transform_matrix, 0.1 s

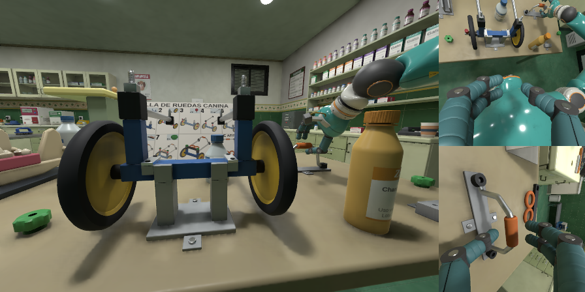R 641 -367 1012, 77 -1 -64, 64 -1 77, 39, tips 0 -29 146, 12 28 146, -12 28 146. L 182 81 1334, 33 -39 -86, -22 -92 33, 26, tips 0 22 145, 12 -21 146, -12 -21 146. Base. Head -8 9. Camera 199 -13 1075, 98 -14 -15, -14 -99 0
right matrix: 0.013 0.643 0.766 0.641 1.000 -0.012 -0.007 -0.367 0.005 0.766 -0.643 1.012; gripper: 0.039; thumb: 0.000 -0.029 0.146; index: 0.012 0.028 0.146; middle: -0.012 0.028 0.146
left matrix: 0.919 -0.220 0.328 0.182 -0.081 -0.918 -0.389 0.081 0.386 0.331 -0.861 1.334; gripper: 0.026; thumb: 0.000 0.022 0.145; index: 0.012 -0.021 0.146; middle: -0.012 -0.021 0.146
base: 0.000 0.000 0.000
head: -0.138 0.149

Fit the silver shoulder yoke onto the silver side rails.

right matrix: 0.008 0.648 0.761 0.648 1.000 -0.010 -0.002 -0.367 0.006 0.761 -0.648 1.007; gripper: 0.031; thumb: 0.000 -0.024 0.146; index: 0.012 0.023 0.147; middle: -0.012 0.024 0.146
left gripper: 0.027; thumb: 0.000 0.023 0.145
